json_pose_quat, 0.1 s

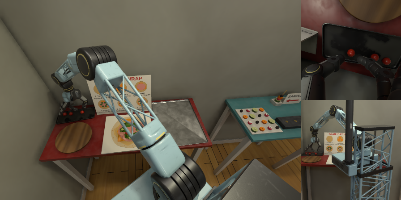R 876 156 65, -1 -2 -100, 29 96 -2, 31, tips 0 -28 176, 30 125 157, 0 26 178, -30 125 157. Base. Camera 5 155 840, 56 -43 -71, -60 -80 0
{"arm": {"position": [0.876, 0.156, 0.065], "rotation": [0.004, -0.148, -0.989, 0.012], "gripper": 0.031, "thumb": [0.000, -0.028, 0.176], "index": [0.030, 0.125, 0.157], "middle": [0.000, 0.026, 0.178], "ring": [-0.030, 0.125, 0.157]}, "base": [0.000, 0.000, 0.000]}

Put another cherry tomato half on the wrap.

{"arm": {"position": [0.877, 0.154, 0.065], "rotation": [-0.001, -0.147, -0.989, 0.011], "index": [0.030, 0.124, 0.157], "ring": [-0.030, 0.124, 0.158]}}
